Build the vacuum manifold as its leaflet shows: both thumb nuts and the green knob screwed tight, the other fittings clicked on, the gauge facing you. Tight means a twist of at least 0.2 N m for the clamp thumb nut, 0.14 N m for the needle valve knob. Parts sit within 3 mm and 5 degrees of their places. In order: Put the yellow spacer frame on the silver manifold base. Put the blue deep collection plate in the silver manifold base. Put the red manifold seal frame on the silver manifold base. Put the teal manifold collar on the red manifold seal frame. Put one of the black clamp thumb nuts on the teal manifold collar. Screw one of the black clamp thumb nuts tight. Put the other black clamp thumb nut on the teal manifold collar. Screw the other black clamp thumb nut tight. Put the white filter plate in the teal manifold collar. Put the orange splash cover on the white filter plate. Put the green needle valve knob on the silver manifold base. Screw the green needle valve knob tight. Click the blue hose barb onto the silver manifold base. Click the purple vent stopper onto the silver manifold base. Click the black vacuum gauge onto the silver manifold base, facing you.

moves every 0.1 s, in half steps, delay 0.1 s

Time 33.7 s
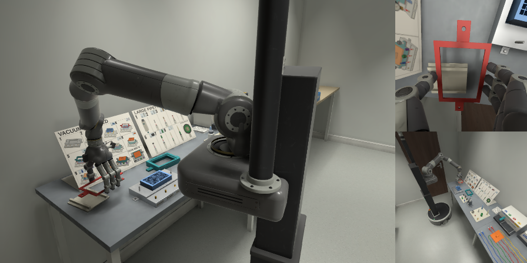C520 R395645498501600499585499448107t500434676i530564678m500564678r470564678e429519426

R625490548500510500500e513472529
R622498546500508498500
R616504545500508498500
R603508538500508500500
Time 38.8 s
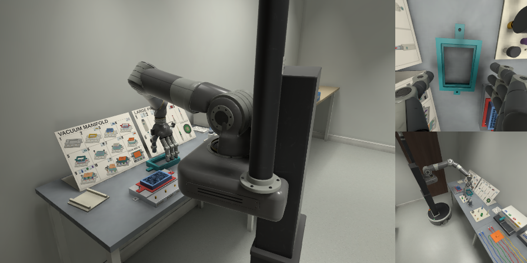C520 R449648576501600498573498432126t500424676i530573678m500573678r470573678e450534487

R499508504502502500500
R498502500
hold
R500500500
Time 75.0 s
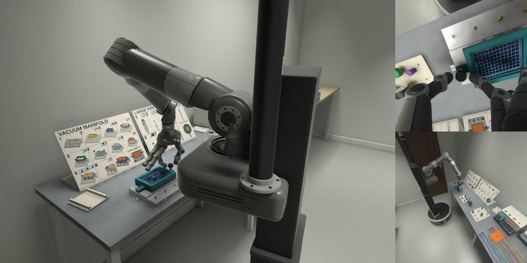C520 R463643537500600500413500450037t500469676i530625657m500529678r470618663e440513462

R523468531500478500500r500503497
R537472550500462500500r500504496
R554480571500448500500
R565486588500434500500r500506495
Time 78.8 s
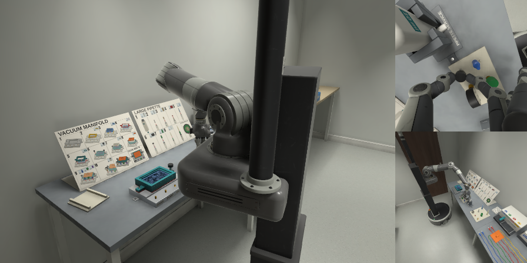C520 R501653588500600501530501405021t500476675i530622659m500520677r470620661e472536506

Rt500518493i500492506m500473488r500494504
Ri500492506r500495503
Ri500492505r500499501
Ri500492505
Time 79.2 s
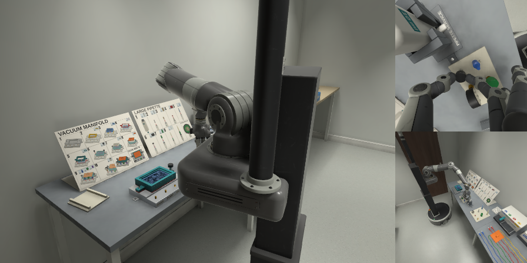C520 R501653588500600501530501405019t500477675i530612667m500519677r470606671e472536506

R500494500i500492505r500503498
R500484500t500517494i500492505
R499468496500498498500
R493448493
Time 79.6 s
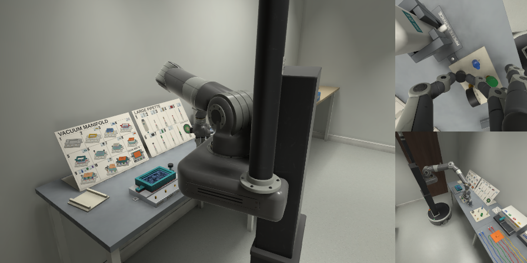C520 R501652588500600501530501405019t500477675i530602673m500519677r470606672e472535506

R483430481500496500500
R471422460500494500500
R455424438500490500500
R440430421498486500500
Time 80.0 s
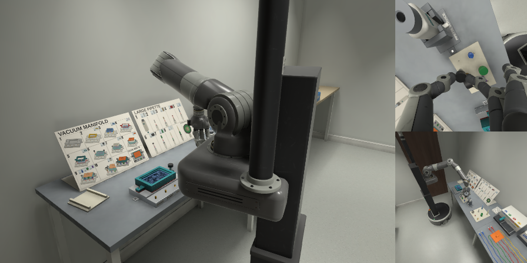C520 R498638584500600502533502406019t500477675i530599675m500519677r470605672e467524500

R430442409498482500500
R425456404498482500500
R424466400498482498500
R424476398498482498500e453458403
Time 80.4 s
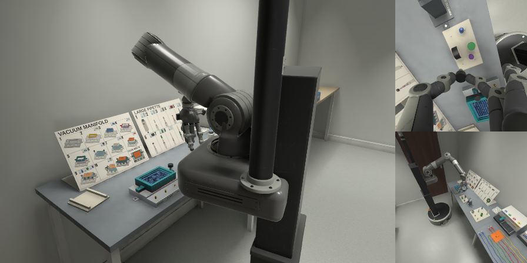C520 R483625565500600502545502411019t500477675i530599675m500519677r470605672e455508482

R422484397498482500500e460466403
R422490399498482500500
R422496397498480500500
R422502397498480500500
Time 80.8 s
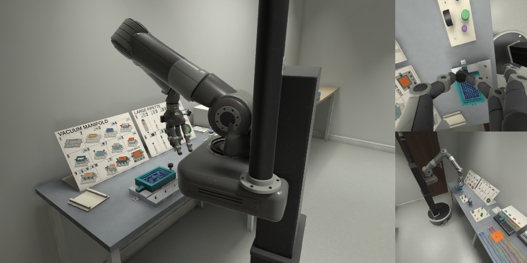C520 R466621543500600502557502418019t500477675i530599675m500519677r470605672e446500460

R422508397498482500500
R422516399498482500500
R425524402498482500500
R430532407498482500500
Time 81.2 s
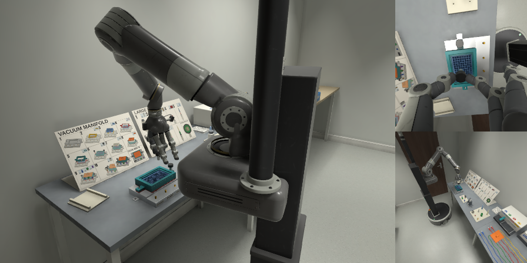C520 R448622520500600502568501427019t500477675i530599675m500519677r470605672e443495440

R438538419500484500500e483514440
R452546434500488500500
R464548452500492500500
R475546469498494500500
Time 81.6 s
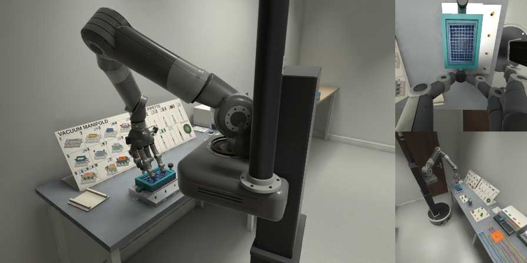C520 R435631502500600502576501435019t500477675i530599675m500519677r470605672e439497427

R487538483
R495528493
R500516498
hold
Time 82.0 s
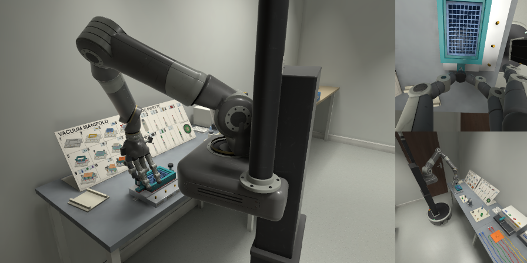C520 R431640498501600501578500437019t500477675i530599675m500519677r470605672e436502426

hold
hold
R500506502500500502500
R502510502
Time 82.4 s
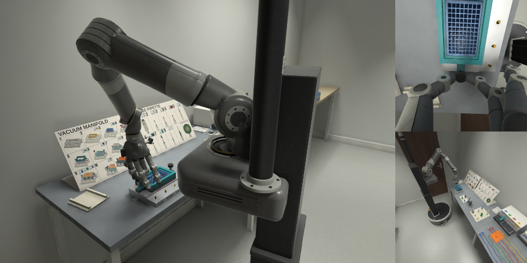C520 R431640498500600501578500437019t500477675i530599675m500519677r470605672e436502426

R502512500
R502512498
R500510500
R500506502500506500500
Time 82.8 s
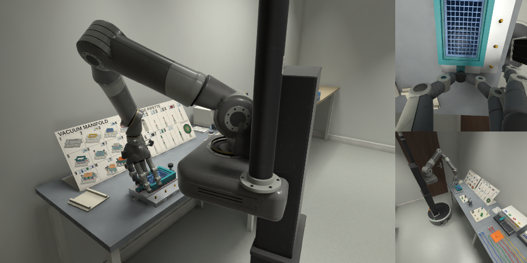C520 R432643498500600501578501437019t500477675i530599675m500519677r470605672e436504428

R500502502500540500500
R500504502500576500500
R500504502500590500500
R500502502500594500500
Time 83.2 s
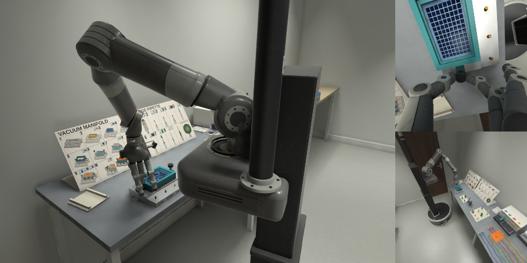C520 R431643498500600501549501413019t500477675i530599675m500519677r470605672e435504427

R502502500500570500500
R502504500500532500500
hold
hold
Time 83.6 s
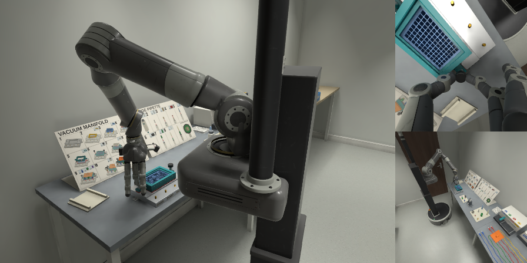C520 R431643498500600501511501401019t500477675i530599675m500519677r470605672e435505427

Rt500512496m500481493r500502499
R502506500t500503499m500494498r500501500
Rt500499500m500501500
Rt500498500m500502500r500499501
Rt500497500m500503500
Rt500496500m500503500
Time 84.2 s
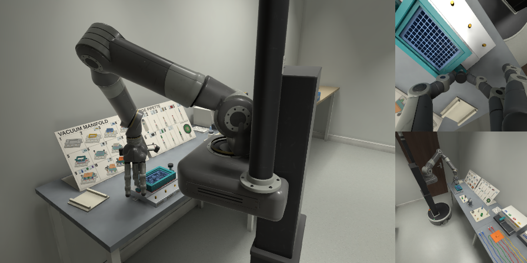C520 R431644498500600501511501401024t500475675i530599675m500522677r470605672e435505427

Rt500496500m500503500
Ri500508495m500503500r500507495
R496498499i500515491m500503501r500511492
R475498493t500498501i500519487m500503501r500514489
R458498486r500512491e496510479
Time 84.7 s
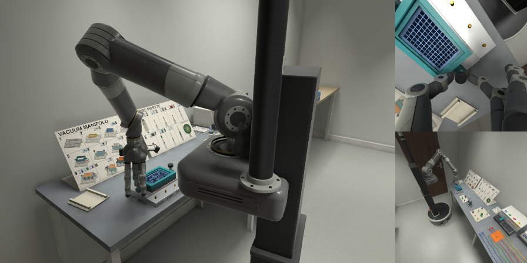C520 R431644498500600501511500401032t500471675i530607671m500526677r470610669e435505427

R470500478i500510492r500509493e498506477
R494500478500500502500i500507494r500505495e501498484
R527500489m500501500e505490497
R549500501r500502498
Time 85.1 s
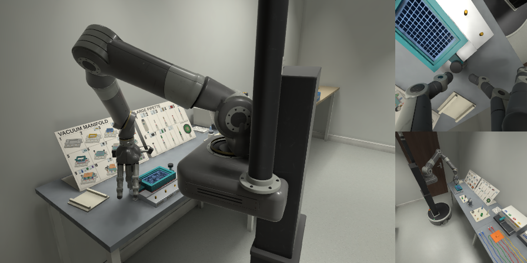C520 R425644494500600500511500401035t500469676i530623658m500528678r470623658e434506423

R558500507i500504497r500503497
R564502508t500504499r500503497
R539502528t500506498i500503497r500505496
R503500549t500504499i500501499r500503497
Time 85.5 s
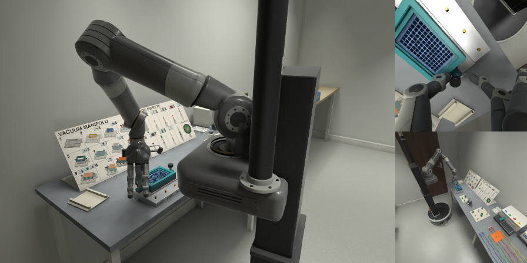C520 R437644495499600500511500401039t500466677i530624658m500528678r470620661e436504426

R470500537t500501500
R451500509r500505496
R443498491r500505496
R439500488
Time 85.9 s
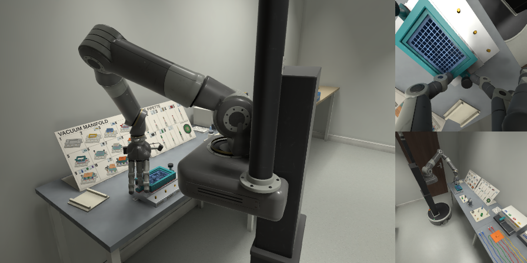C520 R433644501500600500511500401040t500469676i530625657m500533679r470620662e435506430

R465502471m500494499r500503497
R497500451m500498500
R530498463
R551500489
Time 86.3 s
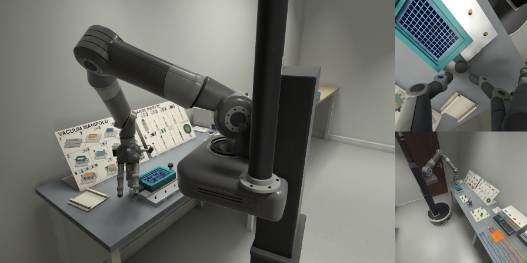C520 R425644495500600500511500401035t500469676i530625657m500528678r470624657e435506424

R559500509
R567502511e503496519
R540500526t500506499
R503500549
